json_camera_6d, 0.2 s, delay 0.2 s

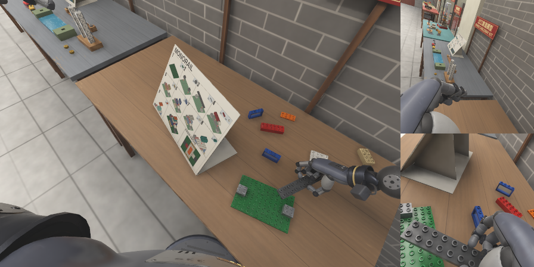R 327 158 608, -30 65 70, -42 -75 52, 16, tips 17 25 107, 17 67 108, 6 45 63, -10 42 56, -22 42 51. L -278 -236 310, 54 -20 82, 72 62 -32, 96, tips 15 12 123, 21 -106 124, 4 -106 125, -13 -107 122, -28 -104 102. Base. Head 13 55. Camera 681, 0 -57 -82
{"right": {"position": [0.327, 0.158, 0.608], "rotation": [-0.859, 0.137, -0.494, -0.416, -0.749, 0.516], "gripper": 0.016, "thumb": [0.017, 0.025, 0.107], "index": [0.017, 0.067, 0.108], "middle": [0.006, 0.045, 0.063], "ring": [-0.010, 0.042, 0.056], "little": [-0.022, 0.042, 0.051]}, "left": {"position": [-0.278, -0.236, 0.310], "rotation": [0.437, -0.762, -0.479, 0.718, 0.616, -0.324], "gripper": 0.096, "thumb": [0.015, 0.012, 0.123], "index": [0.021, -0.106, 0.124], "middle": [0.004, -0.106, 0.125], "ring": [-0.013, -0.107, 0.122], "little": [-0.028, -0.104, 0.102]}, "base": [0.000, 0.000, 0.000], "head": [0.221, 0.966]}

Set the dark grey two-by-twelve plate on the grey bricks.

{"right": {"position": [0.284, 0.153, 0.615], "rotation": [-0.940, -0.080, -0.331, -0.128, -0.819, 0.559], "gripper": 0.001, "thumb": [0.017, 0.030, 0.105], "index": [0.018, 0.060, 0.105], "middle": [0.007, 0.045, 0.063], "ring": [-0.011, 0.043, 0.056], "little": [-0.022, 0.042, 0.051]}, "left": {"position": [-0.278, -0.236, 0.310], "rotation": [0.437, -0.761, -0.479, 0.718, 0.616, -0.324], "gripper": 0.096, "thumb": [0.015, 0.012, 0.123], "index": [0.021, -0.106, 0.124], "middle": [0.004, -0.106, 0.125], "ring": [-0.013, -0.107, 0.122], "little": [-0.028, -0.104, 0.102]}, "base": [0.000, 0.000, 0.000], "head": [0.221, 0.966]}
